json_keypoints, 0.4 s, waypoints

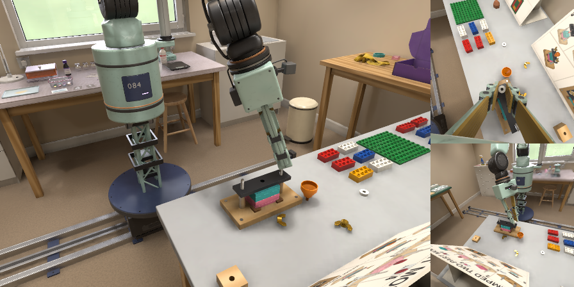R 950 160 130, 17 30 -94, 86 -51 0, 21. Camera 1393 -244 500, -78 39 -49, 46 89 -3
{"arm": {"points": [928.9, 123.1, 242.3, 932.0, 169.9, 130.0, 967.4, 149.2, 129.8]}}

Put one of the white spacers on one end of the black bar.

{"arm": {"points": [928.9, 123.0, 232.0, 934.8, 168.3, 119.7, 965.1, 150.5, 119.6]}}
